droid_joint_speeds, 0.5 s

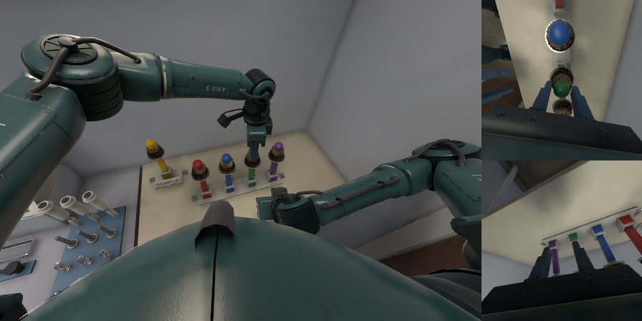R joints 62 40 -107 138 16 -93 105, 330 -121 134, 56 0 -83, 0 100 0, 41. L joints 97 -6 -112 68 -74 72 156, 473 -84 205, 0 -1 -100, 100 -7 0, 37. Torso joints 495. Base. Head -6 51. Camera 105 -7 617, 62 -6 -78, -10 -100 0

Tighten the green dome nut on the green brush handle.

[0.00, 0.00, 0.00, 0.00, 0.00, 0.00, 0.00, 0.62, -0.05, 0.02, 0.07, 0.00, -0.08, 0.05, -1.07, 0.84, 0.000, 0.000, 0.000, 0.000, 0.00, 0.00]
